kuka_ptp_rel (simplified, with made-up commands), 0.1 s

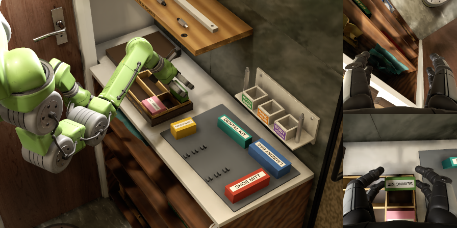R joints -32 7 53 50 135 92 -89, 643 69 895, 61 3 -79, 5 -100 0, 67, tips 18 -42 146, 18 42 147, -18 43 147, -18 -43 146. L joints 1 -46 31 121 148 102 106, 349 205 771, 37 1 -93, -70 66 -27, 126, tips 18 74 147, 18 -74 147, -18 -74 147, -18 74 147. Torso joints 658. Base. Camera -105 -1255 2152, 35 65 -68, 88 -48 -1

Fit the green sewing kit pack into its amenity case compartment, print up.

R: PTP_REL {A1 0.00, A2 0.66, A3 -0.31, A4 -0.82, A5 -0.13, A6 0.43, A7 -0.25}
R: GRIP(67.6)
